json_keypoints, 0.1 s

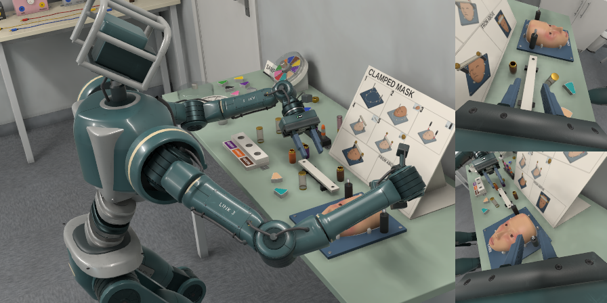R 521 -425 145, 35 71 -61, 90 -44 1, 31. L 555 -36 80, -8 -77 -63, -99 10 0, 42. Base. Camera -358 -1494 1024, 36 81 -47, 89 -45 -11
{"right": {"points": [479.1, -510.2, 218.6, 498.1, -414.1, 144.8, 543.6, -436.2, 145.1]}, "left": {"points": [564.6, 56.6, 155.3, 524.2, -33.1, 80.0, 585.7, -39.4, 79.9]}, "base": [0.0, 0.0, 0.000]}

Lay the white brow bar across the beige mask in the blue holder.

{"right": {"points": [479.0, -510.1, 218.8, 498.0, -414.1, 145.0, 543.5, -436.1, 145.3]}, "left": {"points": [558.1, 28.2, 127.8, 518.7, -62.1, 52.6, 580.3, -67.8, 52.5]}, "base": [0.0, 0.1, 0.000]}
